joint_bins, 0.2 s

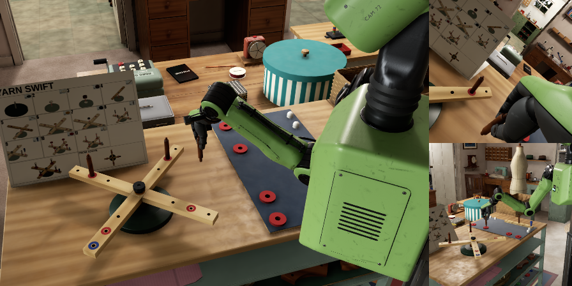R joints 15 25 112 -100 40, 507 -343 181, -3 -2 -100, 75 -67 -1, 2, tips 16 35 124, 16 58 126, 6 45 62, -10 43 55. Torso joints 844. Base. Camera 46 561 947, 33 -72 -60, -91 -42 1

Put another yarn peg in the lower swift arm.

120 116 141 130 106 1 128 128 128 128 128 128 128 128 128 128 128 128 128 128 128 128
